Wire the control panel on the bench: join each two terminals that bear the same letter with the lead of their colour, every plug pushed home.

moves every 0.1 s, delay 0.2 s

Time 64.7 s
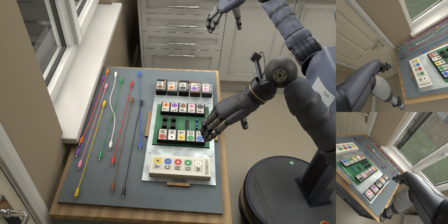C546 R555664520500600500402500482096t515488623i521606624m504606625r487607622l472604602e606658588 L540666392500600500598500517096t515512623i521394624m504394625r487393622l472396602e617663355

hold
R500498500 L500498500
R500491500e500491500 L500491500e500491500
R500483500e500483500 L500483500e500483500
R501477500e500478500 L501477500e500478501
R501475500e500478499 L501475500e499477502
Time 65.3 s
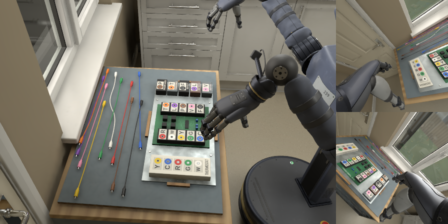C546 R555661520500600500402500482096t515488623i521606624m504606625r487607622l472604602e606657587 L540663392500600500598500518096t515512623i521394624m504394625r487393622l472396602e617661355

R500476500e499478499 L500476500e499478502
R500479500e500479500 L500479500e500479500
R500480500e500480500 L500480500e500480499
R500479500e500480500 L500479500e500480500
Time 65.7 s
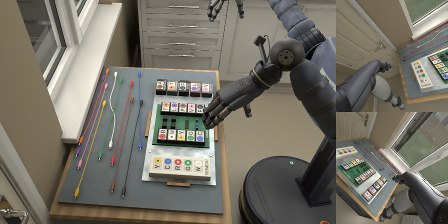C546 R555651520500600500402500482096t515488623i521606624m504606625r487607622l472604602e606647587 L540653392500600500598500518096t515512623i521394624m504394625r487393622l472396602e617651356

R500481500e500480500 L500481500e500480500
R500486500e501482502 L500486500e501483498
R500493500e501490503 L500493500e501490497
hold
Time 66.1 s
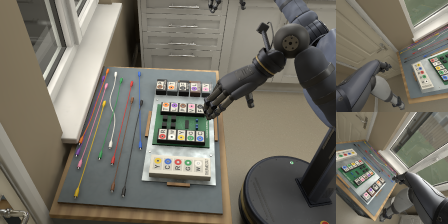C546 R555642520500600500402500482096t515488623i521606624m504606625r487607622l472604602e606638587 L540644392500600500598500517096t515512623i521394624m504394625r487393622l472396602e617642356

R500500500
L500500500
hold
B500500501
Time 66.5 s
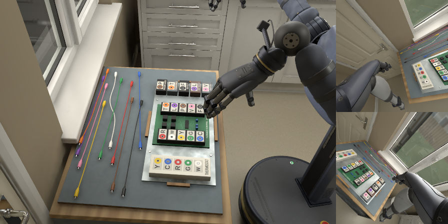C546 R555641520500600500402500482096t515488623i521606624m504606625r487607622l472604602e606635588 L540643392500600500598500517096t515512623i521394624m504394625r487393622l472396602e617640355

B500500509
B500500523
B500500532
R500500497 L501500497 B500500527
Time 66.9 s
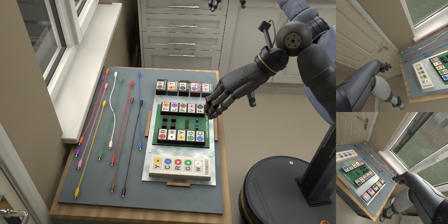C546 R554641518500600500402500480096t515488623i521606624m504606625r487607622l472604602e605635587 L541643390500600500598500519096t515512623i521394624m504394625r487393622l472396602e618640354

B502500512
R501500502 L500499502 B510500501
B523500498
B538500498
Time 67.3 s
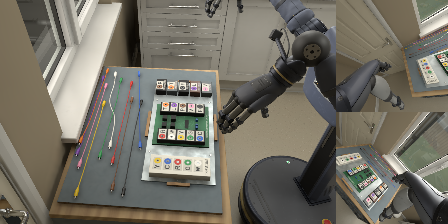C546 R551641509500600500403500474096t515488623i521606624m504606625r487607622l472604602e597635582 L547643381500600500597500525096t515512623i521394624m504394625r487393622l472396602e626640350

R493502497 B549500499
B556500499
B558500499
B557500499
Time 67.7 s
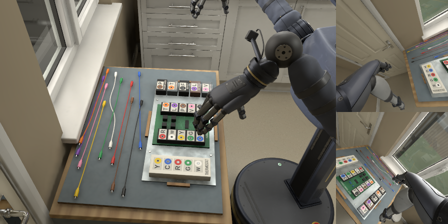C546 R534641506500600500403500475096t515488623i521606624m504606625r487607622l472604602e583635579 L529643378500600500597500525096t515512623i521394624m504394625r487393622l472396602e612640347

B551500500
B541500500
B529500500
B514500500
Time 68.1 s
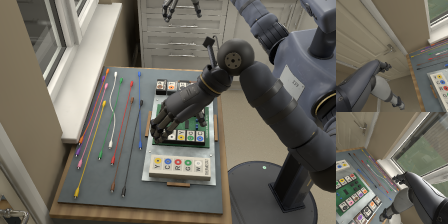C546 R511642501500600500403500475096t515488623i521606624m504606625r487607622l472604602e560635572 L505643372500600500597500525096t515512623i521394624m504394625r487393622l472396602e588640341

B503500494
B499500479
L503498502 B499500461
R498501503 L497501503 B500500447
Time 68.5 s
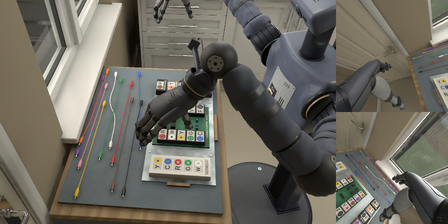C546 R506641500500600500403500476096t515488623i521606624m504606625r487607622l472604602e552635571 L500643372500600500597500524096t515512623i521394624m504394625r487393622l472396602e579640339

R497502503 B500500439
B501500436
B500500439
B500500448
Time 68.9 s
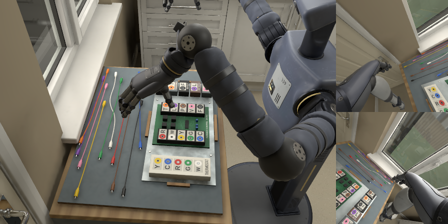C546 R514642520500600500400500492096t515488623i521606624m504606625r487607622l472604602e570636581 L486644394500600500600500507096t515512623i521394624m504394625r487393622l472396602e562640348

B500500463
B500500481
L499501497
R499499497
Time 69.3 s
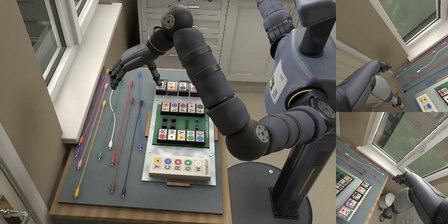C546 R524641536500600500400500506096t515488623i521606624m504606625r487607622l472604602e589636588 L479643415500600499600500493096t515512623i521394624m504394625r487393622l472396602e545640359

hold
L501499500
hold
hold
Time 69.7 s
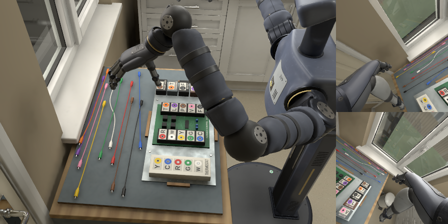C546 R524641535500600500400500506096t515488623i521606624m504606625r487607622l472604602e590635588 L479643414500600500600500493096t515512623i521394624m504394625r487393622l472396602e544640360

hold
hold
Lm500502500
Li498500500m500519499r500511501l500502501
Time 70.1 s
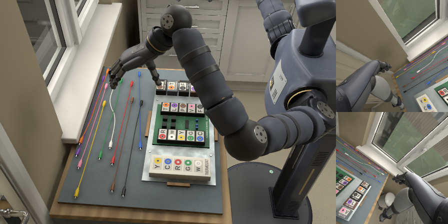C546 R524641535500600500400500506096t515488623i521606624m504606625r487607622l472604602e590635588 L479643414500600500600500493096t515512623i521394624m504394625r487393622l472396602e545640360

Li496500500m500544485r500542494l502524507
Li495500500m502554462r502563467l506554496
Lm502539457r503549448l507560468
Li498500500m502516470l505537455
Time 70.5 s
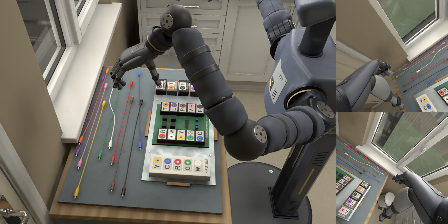C546 R524641535500600500400500506096t515488623i521606624m504606625r487607622l472604602e590635588 L479643415500600500600500493085t515512623i518395624m504429616r487425619l473412608e545640360

Lr501503481l501510466
Lm500501494l500500486
Lm500500496r500500498l500498495
Rm500498500 Lm500500497r500499496l500499497
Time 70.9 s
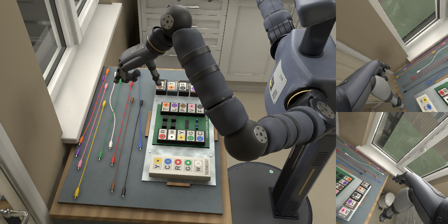C546 R524641535500600500400500506096t515488623i521606624m504606625r487607622l472604602e590635588 L479643414500600500600500493072t515512623i515395624m506456578r490460571l479462564e545640360

Ri498500500m500481499r500489501l500498501
Ri496500500m500456485r500458494l502476507 Lr500500498
Ri495500500m502446462r502437467l506446496 Lr500500499
Rm502460457r503451448l507440468
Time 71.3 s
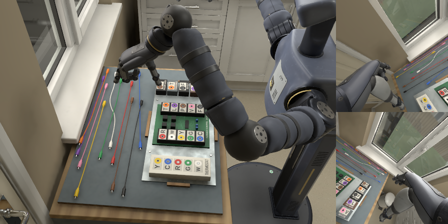C546 R524641535500600500400500506096t515488623i520606624m504593625r487598622l472602604e590635588 L479643414500600500600500493072t515512623i515394624m506456575r490460567l478461560e545640360

Ri498500500m502484470l505463455
Rl501490466
Rm500499494l500500486
Rm500500496r500501495l500501494
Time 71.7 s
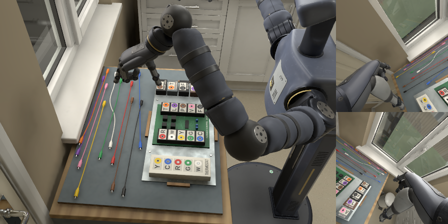C546 R524641535500600500400500506072t515488623i516605624m506544580r490540572l479537570e590635588 L479643414500600500600500493072t515512623i515394624m506456575r490460566l478461560e545640360

Rm500500497
R500501498498500499500
R500503495496501499500r500500499
R501505491493501498500
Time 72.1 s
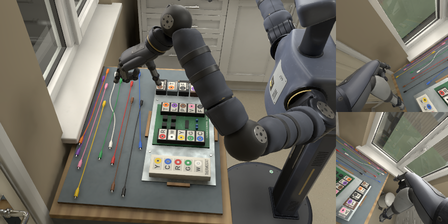C546 R524641535500600500400500506072t515488623i515606624m506544575r490541567l479539560e590635588 L479643414500600500600500493072t515512623i515394624m506456575r490460566l478461560e545640360

R501506488489502497500
R502508484486503495500
R503509481484503494500e501503502
R503508478481504492500e501504502
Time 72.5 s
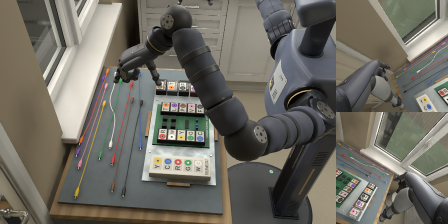C546 R525644530504599487401505509072t515488623i515606624m506544575r490540566l479539560e590637589 L479643414500600500600500493072t515512623i515394624m506456575r490460566l478461560e545640360

R505507475478506490500e500506503
R506506473475508487500e499508503
R506504472473509485500e500509504
R507501472471510482500e500510504
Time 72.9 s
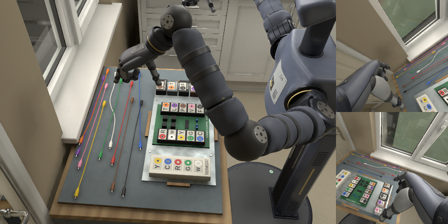C546 R527647519514589457403522512072t515488623i515606624m506544575r490540566l479539560e590639590 L479643414500600500600500493072t515512623i515394624m506456575r490460566l478461560e545640360

R508497471469512478500e501509504
R507493472468514474500
R505489475467515470500
R502485478466516466500
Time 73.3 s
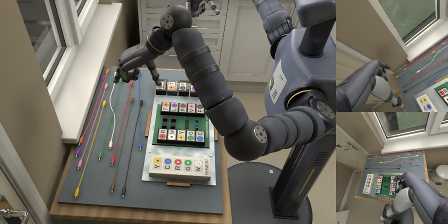C546 R530645505526555420417555511072t515488623i515606624m506544575r490540566l479539560e590643591 L479643415500600500600500493072t515512623i515394624m506456575r490460566l478461560e545640360

R498481482465517462500
R493479486465518458500e503510504
R487478490465517453500e501509503
R480478494464517450500e499509502
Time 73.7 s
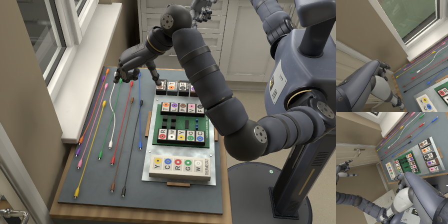C546 R530636495516495401458590488072t515488623i515606624m506544575r490540566l479539560e589648593 L479643415500600500600500493072t515512623i515394624m506456575r490460566l478461560e545640360

R471481497464516446500e496507501
R462485498464515443500
R453492497465515441500
R447502493467515442500
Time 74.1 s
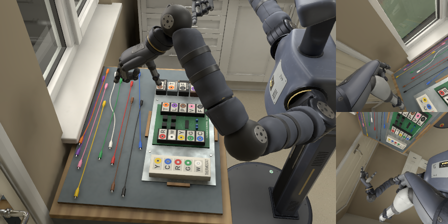C546 R518625493467450420521579443072t515488623i515606624m506544575r490540566l479539560e589651594 L479643415500600500600500493072t515512623i515394624m506456575r490460566l478461560e545640360

R446511487471515446500
R448520482475516450500
R453529479479516453500
R458536477482517456500
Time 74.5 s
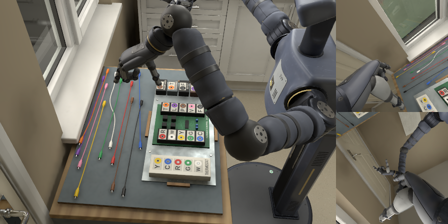C546 R493628491416472454544512411072t515488623i515606624m506544575r490540566l479539560e580650590 L479643415500600500600500493072t515512623i515394624m506456575r490460566l478461560e545640360

R464541476484519458500
R470545478487520461500
R476546482489521464500
R481545488491523468500
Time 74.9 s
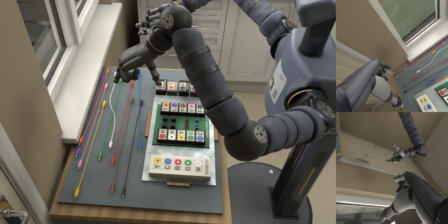C546 R475646482405525480511467406072t515488623i515606624m506544575r490540566l479539560e566645580 L479643414500600500600500493072t515512623i515394624m506456575r490460566l478461560e545640360

R485542493492525471500
R488538498493525474500
R490533503494526478500
R493529507496526480500
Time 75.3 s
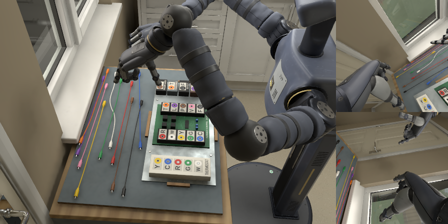C546 R468667479425566504460460417072t515488623i515606624m506544575r490540566l479539560e554644568 L479643414500600500600500493072t515512623i515394624m506456575r490460566l478461560e545640360

R495524509497526483500
R497520511498525485500e487502479
R499517512498524487500e488505481
R500514513499523489500e489505483
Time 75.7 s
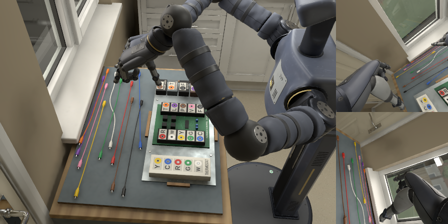C546 R466680483453585523423473443072t515488623i515606624m506544575r490540566l479539560e547644558 L479643414500600500600500493072t515512623i515394624m506456575r490460566l478461560e545640360

R502511512499522491500e490505484
R504510511500520492500e492505486
R505509510500518492500e493504487
R506507508500516493500e494504489
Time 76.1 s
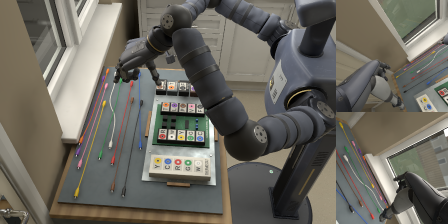C546 R467687489477592533405486474072t515488623i515606624m506544575r490540566l479539560e542646551 L479643415500600500600500493072t515512623i515394624m506456575r490460566l478461560e545640360

R506506507501514494500e495504490
R506505506501511495500e496502491
R505503504501509496500e497502493
R504502503500507497500e497503495
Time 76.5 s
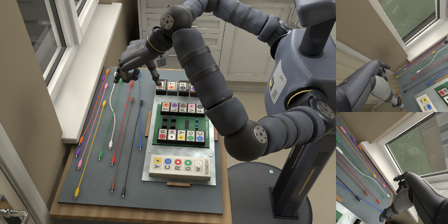C546 R470690492495593537400496496072t515488623i515606624m506544575r490540566l479539560e539648546 L479643414500600500600500493072t515512623i515394624m506456575r490460566l478461560e545640360

R503502502500505498500
R502501502501503499500
hold
hold
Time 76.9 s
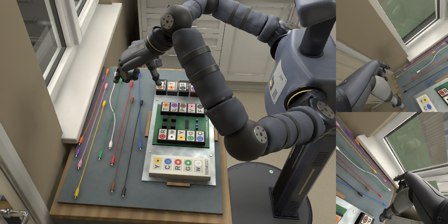C546 R472691494502593537400500506072t515488623i515606624m506544575r490540566l479539560e538649544 L479643414500600500600500493072t515512623i515394624m506456575r490460566l478461560e545640360

Rt500503501i500497501 L499508498498500500500t500497501i500503501
R500500500t500511502i500489502 L497519495495500500500t500489502i500511502
R500504499t500511501i500489501 L494532490493500500500t500489501i500511501
R500508499t500512500i500487500 L491542485492500501500t500488500i500513500
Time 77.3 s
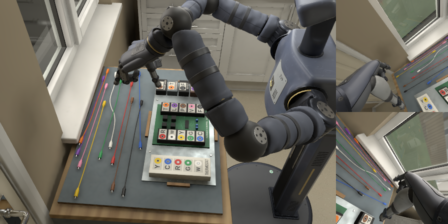C546 R472691494502593538400500506069t515489624i515603624m506544575r490540566l479539560e538649543 L479646414500600498600500493069t515511624i515397624m506456574r490460566l478461560e545640360

R500514499t500510500i500489500 L489547481491500501500t500490500i500511500
R500518500499500500500t500511500i500488500 L488547479492500501500t500489500i500512500
R500520500t500513500i500488500 L487547478492500500500t500487500i500512500e505518487
R500522500t500511500i500488500 L487547478492500500500t500489500i500512500e506516488
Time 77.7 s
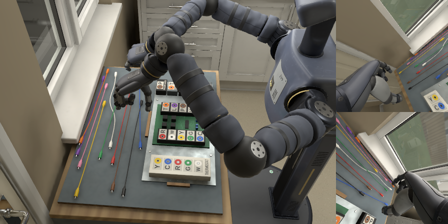C546 R472695493502593538400500506045t515505625i515586625m506544575r490540566l479539560e538651543 L475664406499599485600500493045t515495625i515414625m506456574r490460566l478461560e545648355

R500522500t500510500i500488500 L488547480493500501500t500490500i500512500
R500523500t500509500i500488500 L490548482494500501500t500491500i500512500
R500523499t500509500i500495500 L492548486495500501500t500491500i500505500
R500524500t500510500i500495500 L493549489496500500500t500490500i500505500
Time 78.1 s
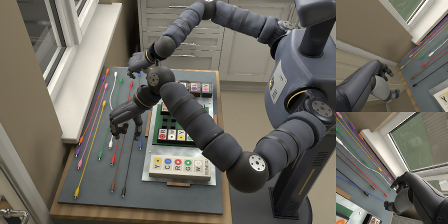C546 R472705493502593537400500506024t515519625i515571626m506544574r490540566l479539560e537656544 L469685397498597474600500493024t515481625i515429626m506456574r490460566l478461560e547656350

R500523500t500503499i500494499m500500499l500500499e498509499 L495549491496500500500t500497499i500506499m500500499r500500499l501500499e502516496
R500524500t500502500i500497500m501500500l501500500e498509498 L495549491496499501500t500498500i500503500m500501500r499500500
R501523499t500504499i500497499m500500499e498510498 L495547491496500501500t500496499i500503499m500501500r500500499
R501522500t501510498i501493498m500500498r500500498l500501498 L496544492496500500500t501490498i501507498m500500498r500500498l500500498
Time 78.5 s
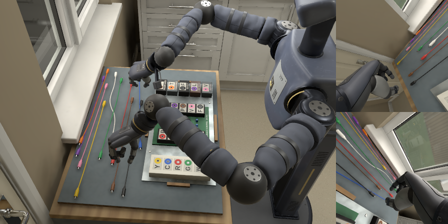C546 R472715493502593537400500506011t515527624i516563625m506544574r490540566l479539559e536661544 L466706392498595468600500494011t515473624i516437625m506456574r490460566l479461560e548665347

R500516500t500501500i500499500m499500500r499500500l500501500 L497534494497500500500t500499500i500501500m500499500r501500500l500500501
R500511500i499503501m500500501r500500501l500500501 L498523497498500501500i499497501r500500501l500500501
Rt499496501r500500501 L499510499t499504501
R501501500
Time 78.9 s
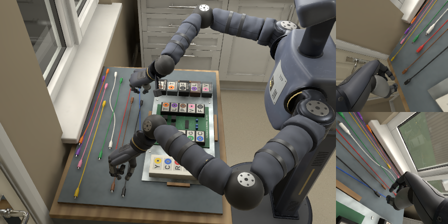C546 R472724493502593537400500506005t516532624i516560625m506544573r490540565l479540559e535665544 L464723388498593463600500494005t516468624i516440625m506456573r491460565l479461559e547671347

L500499500
Ri500501500
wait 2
R499502500504500499500t500499500i500502500 L500502501496500500500t500501500i500498500
R499506499509500499500 L500506502492500500500
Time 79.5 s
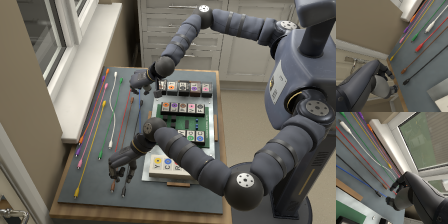C546 R472725493502593537400500506009t515530624i515563625m506544574r490540566l479539560e535666544 L464725388497593463600500494009t515470624i515437625m506456574r490460566l479461560e547673347

R499510498513500499500t500499500 L500510503487500500500
R499512497517500499500 L500512503483500501500t500501500
R499513497519500499500 L500514503481500501500e485502518
R499514497519500499500e494506466 L500514503481500501500e484501520
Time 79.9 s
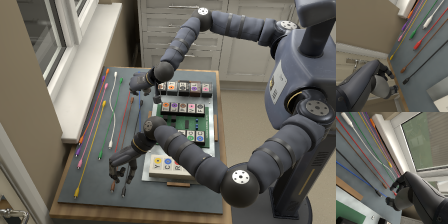C546 R472727493503588548400500506011t515529624i515565625m506544574r490540566l479539560e533666538 L464727388497588452600500494010t515471624i515435625m506456574r490460566l479461560e544673350

R499514498519500499500e496508467 L500513504481500501500
R498514498518500499500e497510468 L500513504482500501500
R499515498516500499500 L500515503484500501500
R499515498513499499500e500517477 L500515502487500501500
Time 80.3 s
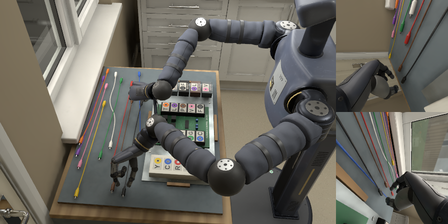C546 R471732493505571570400500506011t515529624i515565625m506544574r490540566l479539560e531669524 L464732389496571430600500494011t515472624i515435625m506456574r490460566l479461560e538674359

R500515499508499500500e501523490 L501516501492500501500
R501515500e501523498 L501515501
R500514501e502517501 L500513500
R500512501e501513499 L501512500
